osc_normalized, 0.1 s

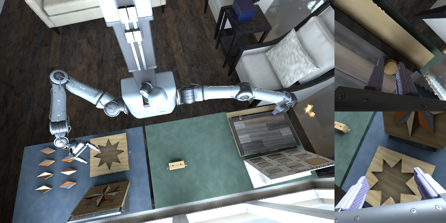R 293 -436 218, 35 45 -82, 56 -80 -20, 94. L 170 933 58, 1 7 -100, -45 89 6, 26. Base. Camera 582 48 1331, -41 4 -91, 17 98 -4

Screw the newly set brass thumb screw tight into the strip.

[0.000, 0.000, 0.000, 0.000, 0.000, 0.000, -1.00, -0.002, -0.002, 0.000, 0.000, 0.000, -0.027, 0.99, 0.000, 0.000, 0.000]
